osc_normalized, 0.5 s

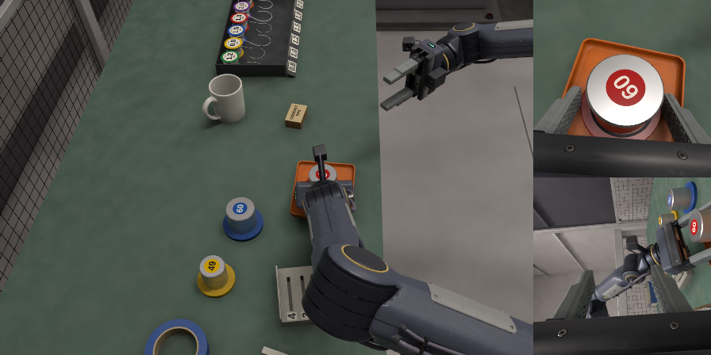R 623 -94 204, 12 99 -1, 0 -1 -100, 60. L 653 67 22, 51 -51 -70, -71 -71 0, 85. Camera 175 588 938, 50 -39 -78, -69 -72 -8

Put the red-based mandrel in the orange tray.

[0.000, 0.000, 0.000, 0.000, 0.000, 0.000, -0.08, -0.014, 0.018, 0.054, 0.000, 0.000, 0.000, -0.83]
